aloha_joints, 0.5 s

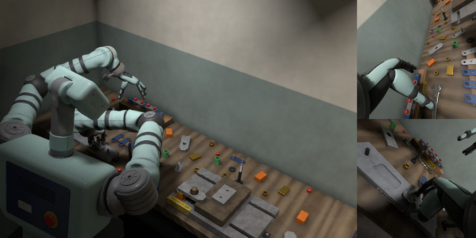R joints 112 6 -81 91 104 -124 162, 425 159 22, 0 0 -100, 98 -19 0, 11, tips 14 22 91, 15 54 92, 5 37 54. L joints 96 57 -52 84 121 -86 20, 613 116 172, 0 -1 -100, -57 82 -1, 81, tips 13 10 103, 18 -89 104, 3 -90 105. Torso joints 153. Base. Camera -497 -643 942, 75 37 -55, 46 -89 4
[1.676, 0.990, -0.906, 1.469, 2.112, -1.509, 0.342, 1.00, 0.013, 0.010, 0.103, 0.018, -0.089, 0.104, 0.003, -0.090, 0.105, 1.959, 0.097, -1.409, 1.593, 1.823, -2.166, 2.834, 0.13, 0.014, 0.022, 0.091, 0.015, 0.054, 0.092, 0.005, 0.037, 0.054, 0.153, 0.000, 0.000, 0.000]

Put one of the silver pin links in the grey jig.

[1.676, 0.990, -0.906, 1.469, 2.112, -1.509, 0.342, 1.00, 0.013, 0.010, 0.103, 0.018, -0.089, 0.104, 0.003, -0.090, 0.105, 1.961, 0.098, -1.420, 1.589, 1.833, -2.166, 2.852, 0.00, 0.014, 0.025, 0.090, 0.016, 0.050, 0.090, 0.005, 0.037, 0.054, 0.153, 0.000, 0.000, 0.000]
